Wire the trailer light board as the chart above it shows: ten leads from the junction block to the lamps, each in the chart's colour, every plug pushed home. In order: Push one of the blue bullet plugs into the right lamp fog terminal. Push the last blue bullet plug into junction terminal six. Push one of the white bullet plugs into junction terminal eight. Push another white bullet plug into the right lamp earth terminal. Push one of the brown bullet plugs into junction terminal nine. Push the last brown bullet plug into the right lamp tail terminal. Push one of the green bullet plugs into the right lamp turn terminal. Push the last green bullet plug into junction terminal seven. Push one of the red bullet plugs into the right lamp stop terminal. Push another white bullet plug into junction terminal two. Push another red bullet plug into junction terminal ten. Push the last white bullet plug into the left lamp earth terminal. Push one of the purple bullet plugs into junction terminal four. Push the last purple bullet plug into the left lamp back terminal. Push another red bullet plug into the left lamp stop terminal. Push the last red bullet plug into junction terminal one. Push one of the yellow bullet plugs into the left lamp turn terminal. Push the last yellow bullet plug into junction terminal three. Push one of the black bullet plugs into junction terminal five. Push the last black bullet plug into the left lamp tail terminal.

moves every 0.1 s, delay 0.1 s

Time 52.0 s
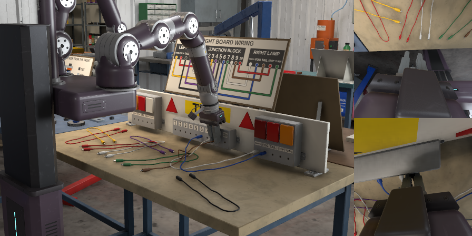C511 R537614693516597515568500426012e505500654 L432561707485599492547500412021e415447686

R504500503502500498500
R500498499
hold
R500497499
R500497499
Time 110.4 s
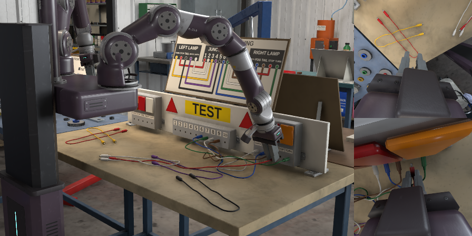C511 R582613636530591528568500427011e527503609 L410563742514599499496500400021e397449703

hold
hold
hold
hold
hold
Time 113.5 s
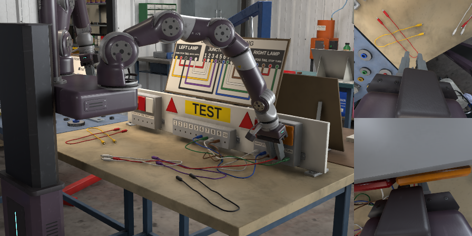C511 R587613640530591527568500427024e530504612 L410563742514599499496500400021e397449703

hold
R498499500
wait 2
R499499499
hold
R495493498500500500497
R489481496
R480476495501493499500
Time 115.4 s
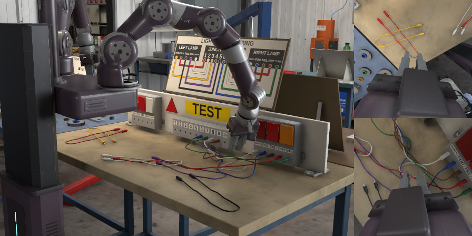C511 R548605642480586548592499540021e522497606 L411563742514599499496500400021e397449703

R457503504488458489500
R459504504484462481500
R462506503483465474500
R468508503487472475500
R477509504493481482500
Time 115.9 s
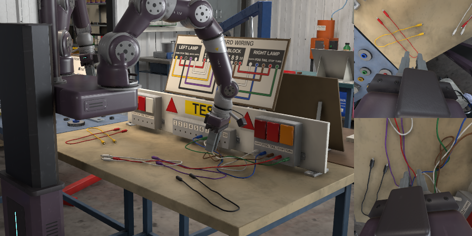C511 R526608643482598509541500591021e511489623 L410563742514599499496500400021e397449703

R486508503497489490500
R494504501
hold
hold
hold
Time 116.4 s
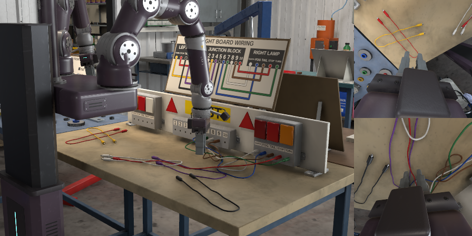C511 R520611645499600500523500597021e503487630 L410563742514599499496500400021e397449703

R508508495500490499496
R517517491500482499500
R516522491500483499500
R511522494500488499500
R505519496500493499500
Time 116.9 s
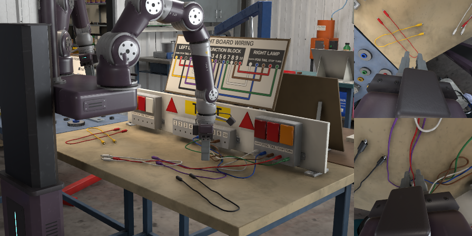C511 R525617643499600500505500600017e508493629 L410563742514599499496500400021e397449703

R501515498
R500509499
R500504499501500500483
R500501499
hold
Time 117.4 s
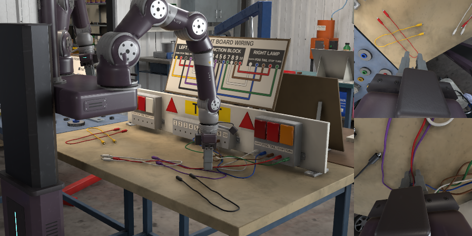C511 R526624642500600500498500600003e510500629 L410563742514599499496500400021e397449703

hold
hold
hold
R504494498500505500500
R510489495500510500500
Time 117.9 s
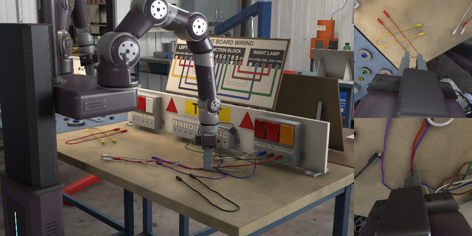C511 R526624642500600500498500600003e510500630 L410563742514599499496500400021e397449703

R518487490500515500500
R524489485500518500500
R528491480500518500500
R529495477499518500500
R530497475499517499500
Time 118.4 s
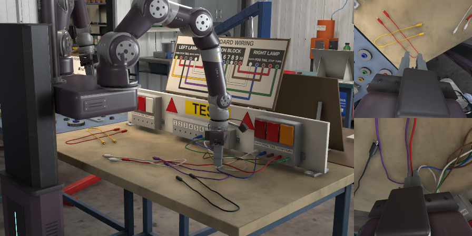C511 R536619636499600501525499597003e514497623 L410563742514599499496500400021e397449703

R530499473499515499500
R530499472500511499500
R526499474500508500500
R516499483
hold
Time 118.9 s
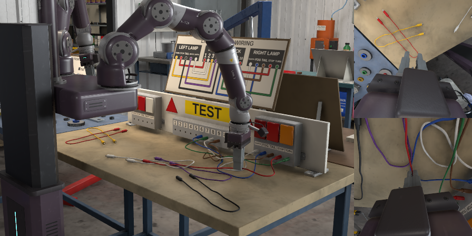C511 R552618623499600501548500588003e521499612 L410563742514599499496500400021e397449703

R500499499499500499500
hold
hold
hold
hold
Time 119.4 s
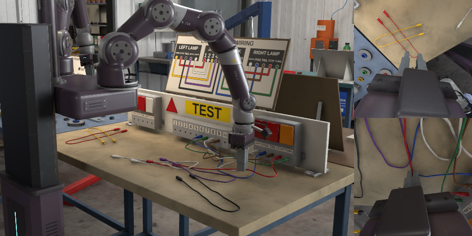C511 R553619621500600500549500587003e522500611 L410563742514599499496500400021e397449703

L501500497500499500500
R499499500 L506505489500493502500
L513510479500487503500
L518514472500480504500
L519515469499474505500
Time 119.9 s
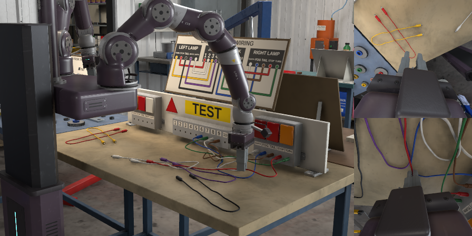C511 R553618622500600500549500587003e522500612 L414566736511599501510500400021e401449701

L519515469498473505500
L518514471498473505500
L518514472498472504500
L519515471498471503500
L520515469498468502500
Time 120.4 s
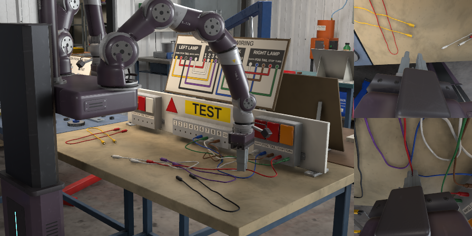C511 R553619621500600500549500587003e522500612 L424574722502600502552500415021e411451700

L521516468499465501500
L521517466499463500500
L521517466500461499500
L522518465500459500500
L524517466500457500500
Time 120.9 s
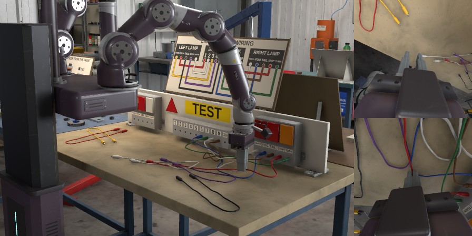C511 R553619621500600500549500587003e522500612 L435584705500600500593500463021e428457698

L527516465500457499500
L526516463500456499500
L528518461500454499500
L530521459501454500500
L530522459501455500500
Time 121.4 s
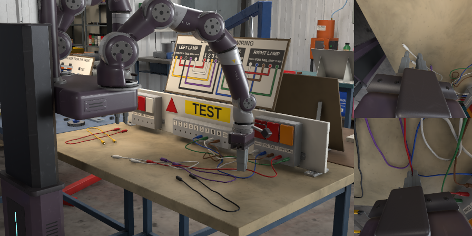C511 R553619621500600500549500587003e522500612 L449594685499600502591500542021e442468682

L528522460502457501500
L523523464502459501500
L517524470501463501500
L510518481500475500500
L503511492499488500500
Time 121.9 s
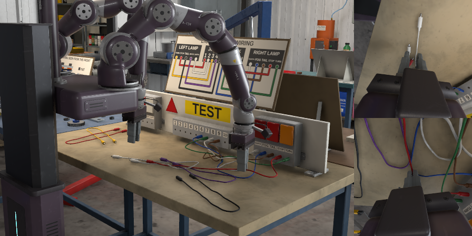C511 R554619621500600500549500587003e522500612 L461607665493600504537499593021e460480663

L500504498
L500501500499499499500
hold
hold
hold
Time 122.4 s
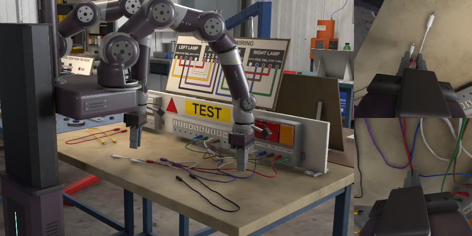C511 R553619621500600500549500587003e522500612 L462610663493600502526500597021e462484662

hold
L498500501
hold
hold
hold
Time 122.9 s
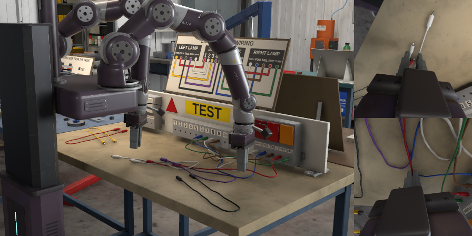C511 R553619621500600500549500587003e522500612 L462611663493600502526500596021e461484662

L500509499501502502500
L502520498501503504500
L501526497501503504500
L501526498
L501521499
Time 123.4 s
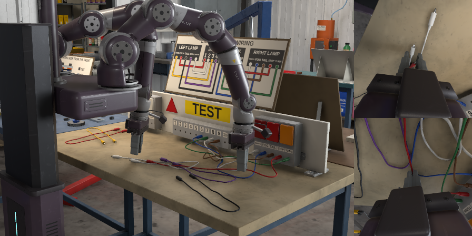C511 R554619621500600500549500587003e522500612 L462618662489599503530500596021e467491661

L500515500
L499508500
L499504500
hold
L499501500500501500500
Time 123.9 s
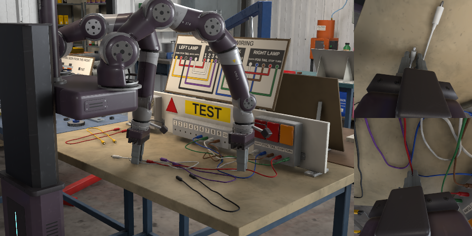C511 R553619621500600500549500587003e522500612 L463625662488599504530500595021e469498660

hold
L499501500500500500479
hold
hold
hold
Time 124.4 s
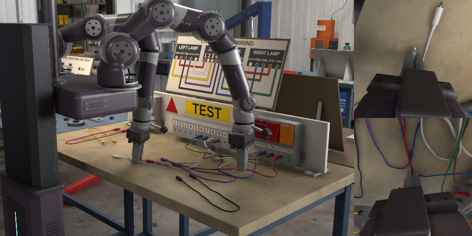C511 R553619621500600500549500587003e522500612 L463625662488599504530500595011e469498660

hold
hold
R506499493500501500500 L495499501
R514500486500502500500 L492497503
R518500481500503500500 L490497503
R520500478500504499500 L489498503
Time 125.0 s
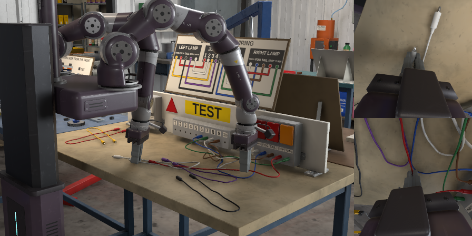C511 R556619619499600500550500587003e523501609 L462625663489599504530500595011e468498661

R522499476500504499500 L489499503
R523499475500503499500 L489499504
R523500475499503499500 L489500504
R523500474 L489500503
R523500475500502499500 L490500503
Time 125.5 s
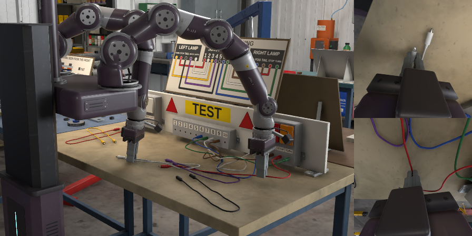C511 R569619606499600500555500583003e528506601 L457624665489599504530500595011e463498663

R524500475500503499500 L490499503
R523500476 L490499504
R520500478499502499500 L490499504
R517500482500503499500 L489500503
R514500485500503499500 L490500503
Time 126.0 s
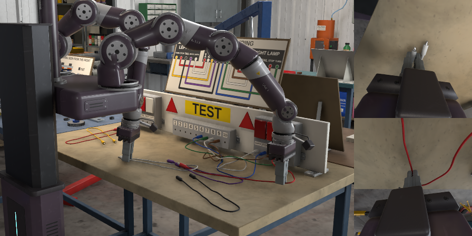C511 R581620593499600500558500581003e531514593 L453624666488599504530500595011e459498665

R507500492
R502499497
hold
hold
hold
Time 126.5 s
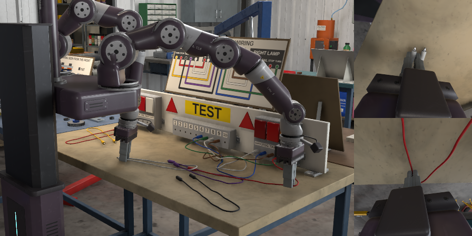C511 R585621589500600500560500580003e532518590 L451624667488599504530500595011e457498665

hold
hold
R498498501
hold
hold
hold
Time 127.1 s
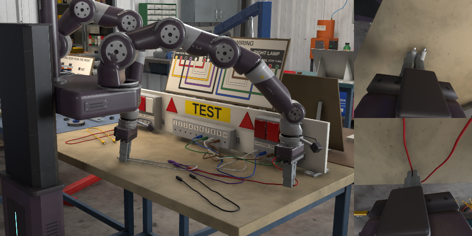C511 R585621590500600500560500580003e532517590 L451624667488599504530500595011e457498665

hold
hold
hold
hold
hold
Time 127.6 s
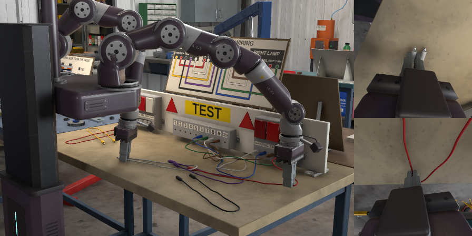C511 R585621590500600500560500580003e532517590 L451624667488599504530500595011e457498665

hold
hold
hold
hold
L498485501
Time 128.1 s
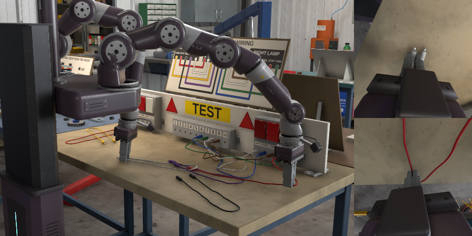C511 R585621590500600500560500580003e532517590 L451624667488599504530500595011e457498665

L499470503500503499500
L500462507499516498500
L500461511498530497500
L501468515496539496500
L503477517496542496500
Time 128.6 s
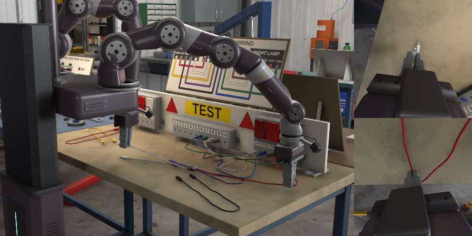C511 R585621590500600500560500580003e532517590 L452610670493600504551500586011e453483667

L505485518496544497500
R499499500 L507489518496544498500
L508492519498544499500
L510494521499543499500
L511497521500540500500
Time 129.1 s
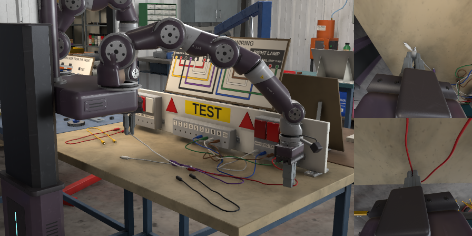C511 R585621590500600500560500580003e532518590 L456601680500600500597500523011e447475677

L511498520500535500500
L510500518500529500500
L510500517500524499500
L512501519500524499500
L515502523500526500500
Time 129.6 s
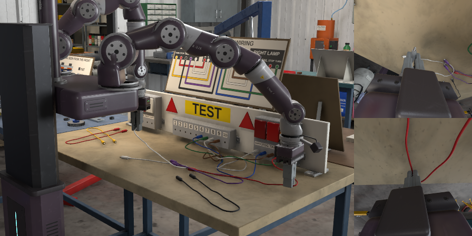C511 R585621590500600500560500580003e532517590 L463601690500600499593500463011e452474687

L522504532501526500500
L530506542501525499500
L535509547502517498500
L536512548503507497500
L536516546504501496500
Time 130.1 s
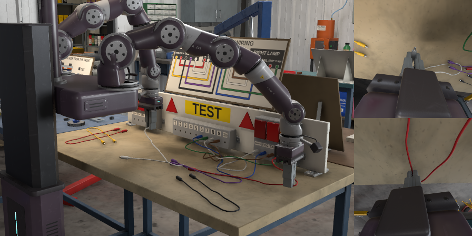C511 R585621590500600500560500580003e532517590 L476604708500600500569500427011e454481696

L536519544504500496500
L529519534
L519517523502499497500
L510511512
hold
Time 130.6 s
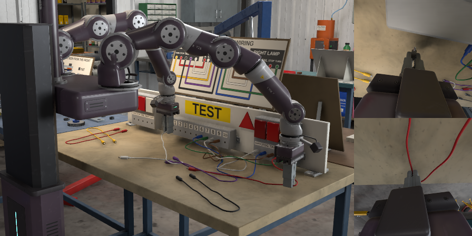C511 R585621590500600500560500580003e532517590 L493613728504600504567500426011e457498704

hold
hold
hold
hold
hold
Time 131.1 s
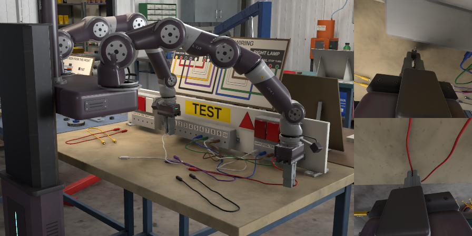C511 R585621590500600500560500580003e532517590 L494614729505600505568500426011e457500705

hold
hold
hold
L504497500
L509495502
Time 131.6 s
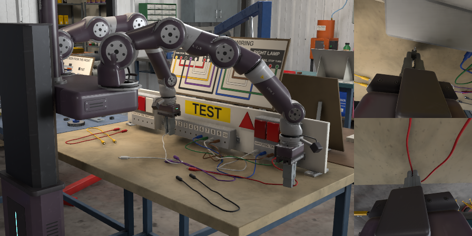C511 R585621590500600500560500580003e532517590 L495614729505600505568500427011e457500705

L511496505
L510498508
L508499508
L505499507
L505499507
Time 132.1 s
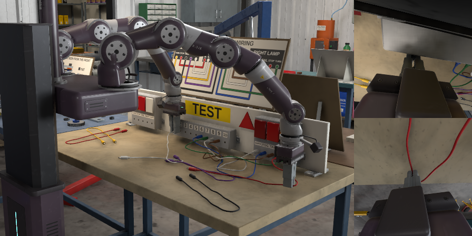C511 R585621590500600500560500580003e532517590 L500613732505600505568500427011e458503705

L508498508
L509495509
L510494511
L511497511
L508500508
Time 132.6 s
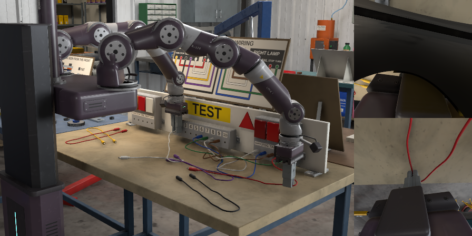C511 R585620589500600500560500580003e532518590 L501614734503600503568500427011e458507706

L508501508
L507501507
L504499504
L500497501
L499497500
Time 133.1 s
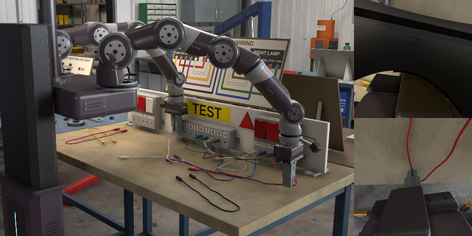C511 R585621590500600500560500580003e532518590 L501614734504600504568500427011e458507706

hold
hold
hold
L500497500500500499513
hold
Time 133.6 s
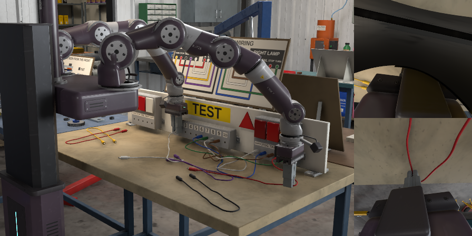C511 R585621590500600500560500580003e532517590 L501614734505600505568500427012e458506705

hold
hold
hold
L498499500
hold
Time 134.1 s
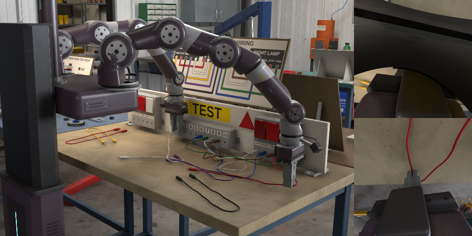C511 R585621590500600500560500580003e532517590 L502613734505600505568500427024e458505705

hold
hold
hold
L495487494500500500497
L493475485
